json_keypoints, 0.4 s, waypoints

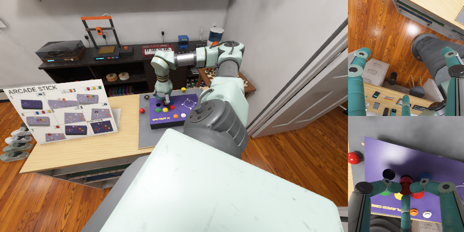R 342 -493 108, 0 0 -100, -94 -34 0, 18, tips 0 -18 132, 15 8 133, -15 8 133. L 402 206 472, 0 0 -100, 0 -100 0, 142, tips 0 82 147, 71 -41 147, -71 -41 147. Base. Head -62 52. Camera 59 -68 605, 28 -55 -79, -89 -46 0
{"right": {"points": [342.4, -492.9, 227.8, 360.3, -486.9, 107.8, 324.4, -500.1, 107.8], "thumb": [0.0, -17.8, 132.2], "index": [14.7, 8.1, 132.5], "middle": [-14.8, 8.0, 132.5]}, "left": {"points": [402.7, 206.5, 592.4, 402.7, 125.4, 472.4, 402.3, 287.5, 472.4], "thumb": [0.0, 82.0, 146.6], "index": [71.1, -41.1, 146.5], "middle": [-71.1, -41.1, 146.5]}, "base": [0.0, 0.0, 0.000], "head": [-1.089, 0.904]}

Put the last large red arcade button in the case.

{"right": {"points": [341.6, -493.4, 210.6, 352.5, -489.9, 90.6, 330.6, -498.0, 90.7], "thumb": [0.0, -13.1, 129.2], "index": [6.8, 4.0, 127.5], "middle": [-7.7, 4.8, 128.3]}, "left": {"points": [402.5, 206.6, 592.4, 402.6, 125.4, 472.5, 402.3, 287.5, 472.4]}, "head": [-1.087, 0.904]}
